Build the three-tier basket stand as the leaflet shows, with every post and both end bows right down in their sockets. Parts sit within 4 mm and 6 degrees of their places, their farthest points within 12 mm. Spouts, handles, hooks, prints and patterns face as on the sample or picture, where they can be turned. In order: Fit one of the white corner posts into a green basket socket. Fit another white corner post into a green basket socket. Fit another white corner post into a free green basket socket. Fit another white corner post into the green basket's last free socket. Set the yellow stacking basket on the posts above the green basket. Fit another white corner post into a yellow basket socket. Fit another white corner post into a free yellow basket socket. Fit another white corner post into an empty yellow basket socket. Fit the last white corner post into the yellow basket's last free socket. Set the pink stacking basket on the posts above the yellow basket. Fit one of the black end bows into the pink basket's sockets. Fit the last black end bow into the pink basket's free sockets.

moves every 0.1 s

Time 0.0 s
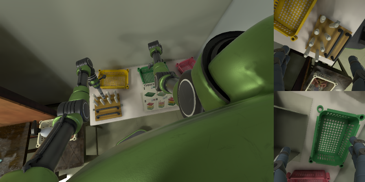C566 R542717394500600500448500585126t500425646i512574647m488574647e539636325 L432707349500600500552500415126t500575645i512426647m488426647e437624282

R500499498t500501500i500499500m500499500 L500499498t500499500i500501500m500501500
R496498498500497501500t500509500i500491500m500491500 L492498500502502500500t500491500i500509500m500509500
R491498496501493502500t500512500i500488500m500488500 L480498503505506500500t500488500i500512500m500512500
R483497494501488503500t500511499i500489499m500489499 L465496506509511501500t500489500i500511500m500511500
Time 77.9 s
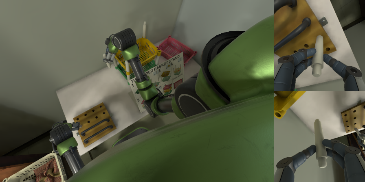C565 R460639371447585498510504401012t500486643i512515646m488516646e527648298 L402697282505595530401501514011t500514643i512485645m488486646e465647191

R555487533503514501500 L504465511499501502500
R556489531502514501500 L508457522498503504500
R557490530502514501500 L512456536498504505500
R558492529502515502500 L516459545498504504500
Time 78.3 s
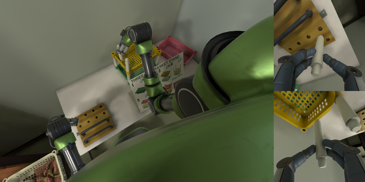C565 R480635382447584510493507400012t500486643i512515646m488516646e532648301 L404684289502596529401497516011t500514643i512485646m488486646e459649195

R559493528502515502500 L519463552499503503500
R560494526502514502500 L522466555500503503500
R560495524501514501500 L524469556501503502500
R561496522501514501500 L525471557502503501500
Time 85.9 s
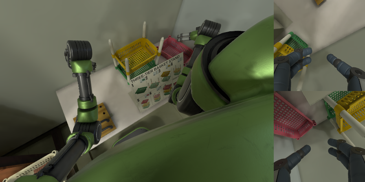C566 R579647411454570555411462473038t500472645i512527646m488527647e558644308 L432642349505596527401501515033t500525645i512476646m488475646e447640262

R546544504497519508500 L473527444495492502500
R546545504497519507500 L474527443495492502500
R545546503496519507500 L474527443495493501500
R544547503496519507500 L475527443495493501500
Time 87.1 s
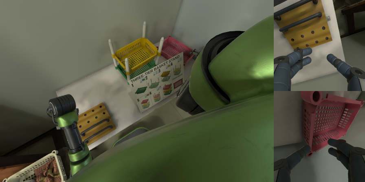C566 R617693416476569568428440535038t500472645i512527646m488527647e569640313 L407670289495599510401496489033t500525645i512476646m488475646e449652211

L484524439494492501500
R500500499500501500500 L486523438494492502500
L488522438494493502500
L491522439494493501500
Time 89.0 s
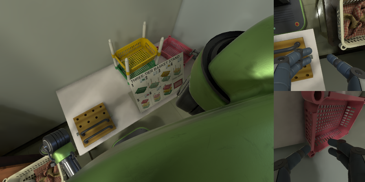C565 R617694417478569568429440537038t500472645i512527646m488527647e569639314 L399686249492600495404491473033t500525645i512476646m488475646e469645186

R495519503
R493528505
R493529506
R493527506
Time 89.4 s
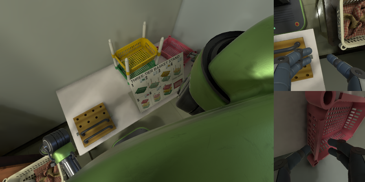C565 R615704419477569568429440537038t500472645i512527646m488527647e569638315 L399685249492600495404491473033t500525645i512476646m488475646e469645186

R494522504
R496514502
hold
hold
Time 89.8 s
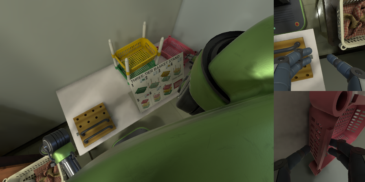C565 R614709420477569568429440537038t500472645i512527646m488527647e569637318 L399686249492600495404491473033t500525645i512476646m488475646e469645186

Rt500504500i500496500m500496500
Rm500495500
Rt500504500i500496500m500495500
Rt500504500i500496500m500495500
Rt500504500i500496500m500495500
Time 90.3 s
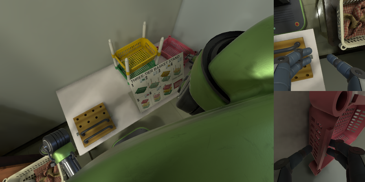C565 R614709420478569568429440537028t500477645i512522646m488521647e569637318 L399686249492600495404491473033t500525645i512476646m488475646e469645186

Rt500504500i500496500m500495500
Rt500504500i500496500m500495500
Rt500504500i500496500m500495500
Rt500504500i500496500m500495500
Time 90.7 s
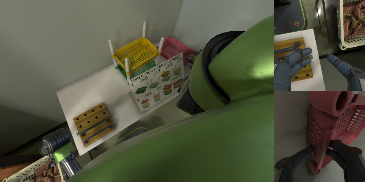C565 R614709420478569568429440537018t500482645i512517646m488515647e569637318 L399686249492600495404491473033t500525645i512476646m488475646e469645186

Rt500504500i500496500m500495500
Rt500504500i500496500m500495500
Rt500504500i500496500m500495500
Rt500504500i500496500m500495500
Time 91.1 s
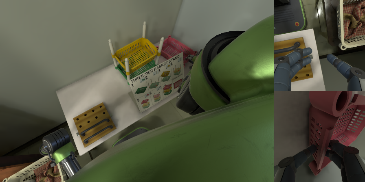C565 R614709420478569568429440537008t500487645i512513646m488510647e569637318 L399686249492600495404491473033t500525645i512476646m488475646e469645186

Rt500504500i500495500m500494499
Rt500504500i500495500m500499499
Rt500499500i500495500
Rt500505498i500496499m500494498
R500499499t500517491i500487493m500483493
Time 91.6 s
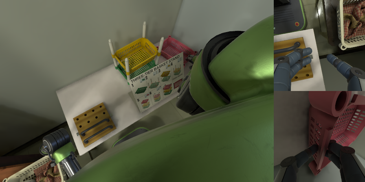C565 R614709420478569568429440537001t500490645i512508647m488508647e569637318 L399686249492600495404491473033t500525645i512476646m488475646e469645186

Rt500528483i500479488m500475487
Rt500530480i500476486m500473485
R500497499m500474485
R500493499503500503500t500527482
R500487499505500506500t500527483
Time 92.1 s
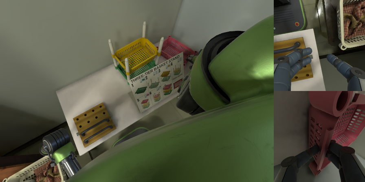C566 R614709420477569569429440537000t500493643i512507646m488507646e569637317 L399686249492600495404491473033t500525645i512476646m488475646e469645186

R501482498508500509500
R501478498510500510500
R501480498509500509500
R501483498507500507500m500472483
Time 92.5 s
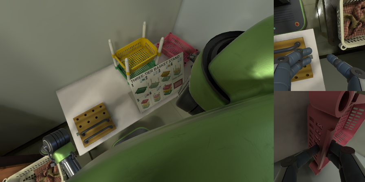C566 R614703420471560575436430531000t500493643i512507646m488507647e570638314 L399685249492600495404491473033t500525645i512476646m488475646e469645186

R500489498505500505500
hold
hold
hold
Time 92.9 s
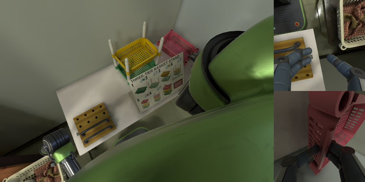C566 R614700420469556577439426528000t500493643i512507646m488507647e571639313 L399686249492600495404491473033t500525645i512476646m488475646e469645186

R499487499499498498500
R498474498497496496500
R495459498495492493500
R491451497494490492500
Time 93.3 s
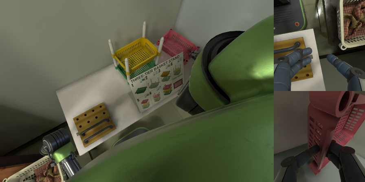C566 R613694419468560573434430528000t500493643i512507646m488507647e570639313 L399685249492600495404491473033t500525645i512476646m488475646e469645186

R489444497496490494500
R487440496499491498500t500526484i500476486
R488438495501492500500
R487437494502491501500
